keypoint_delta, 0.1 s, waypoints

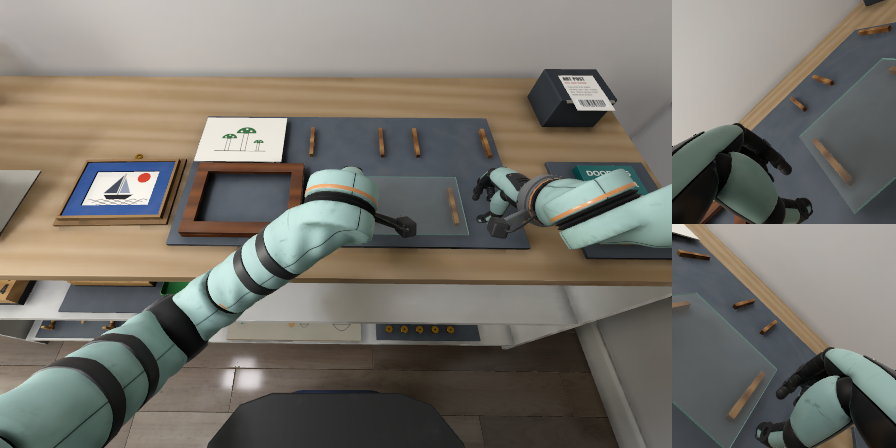R 243 431 289, -9 99 11, 0 -11 99, 17, tips 13 19 104, 13 60 106, 5 36 63. L 29 431 291, 7 99 11, 0 11 -99, 17, tips 13 -19 104, 13 -60 105, 5 -36 61. Base. Head 0 46. Camera 1255, 0 86 51, 100 0 0

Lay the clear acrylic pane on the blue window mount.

R501518510520498476520504486t500499500i500500500m500500500 L519518510482498486483504477t500500500i500500500m500500500 B500499500 E502500
